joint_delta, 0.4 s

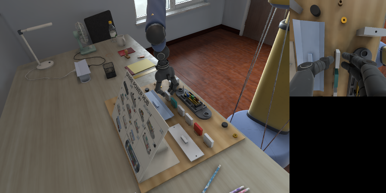R joints 76 50 -110 95 -62 -8 -32, 674 -381 63, -7 1 -100, -97 24 7, 22, tips 0 -23 177, 15 21 178, -15 21 178. Torso joints 902. Camera 1191 188 707, -41 -64 -65, -77 62 -13

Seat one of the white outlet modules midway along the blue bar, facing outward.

R500500500500500500500488t500506500i500495500m500493500
